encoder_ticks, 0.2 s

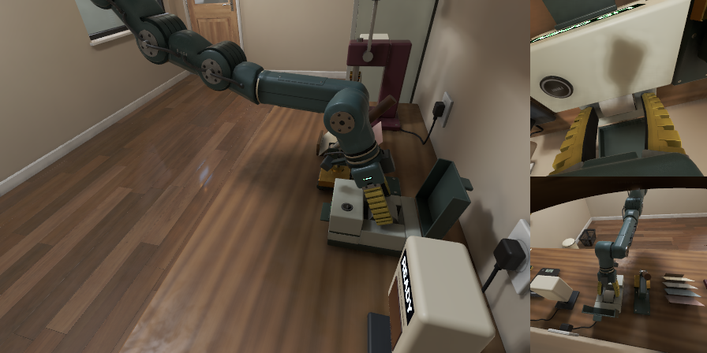R joints -81 40 18 29 4 -62 -9, 143 628 83, 1 44 -90, -100 1 0, 69. Torso joints 458. Base. Camera 639 526 514, -77 -25 -59, -27 96 -6
1122,2508,2252,2379,2089,1347,1947,69,458,0,0,2048

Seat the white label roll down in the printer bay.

1123,2476,2291,2408,2088,1311,1948,68,458,0,0,2048
